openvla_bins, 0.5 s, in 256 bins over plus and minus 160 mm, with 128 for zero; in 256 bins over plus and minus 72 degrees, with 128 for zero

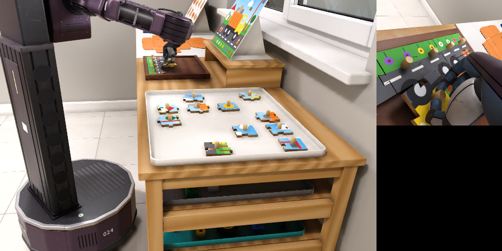R -85 -274 1447, -2 90 43, -52 -37 77, 2, tips 15 27 90, 16 48 92, 5 37 55, -9 36 48, -18 34 44. Base. Camera 1161, 2 -90 -43

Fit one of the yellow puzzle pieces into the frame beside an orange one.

127 131 131 131 135 133 0 128 128 128 128 128 128 128 128 128 128 128 128 128 128 128 128 128 128
